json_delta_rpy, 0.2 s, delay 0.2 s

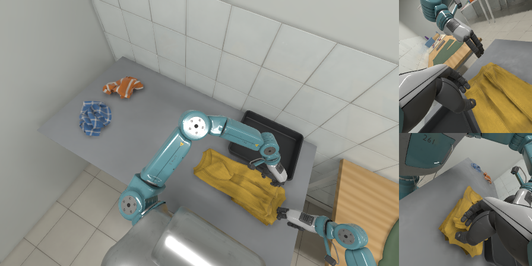R 483 -174 907, 0 0 -100, -17 99 0, 27, tips 15 26 125, 21 68 125, 4 67 125. L 562 -27 922, -1 0 -100, -17 99 0, 27, tips 15 -26 124, 21 -68 125, 4 -68 126. Base. Camera 164 77 1692, 37 30 -88, 72 -69 7

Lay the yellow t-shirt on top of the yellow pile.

{"base": {"forward": 5.3, "left": -12.9, "turn_left": 2.3}}
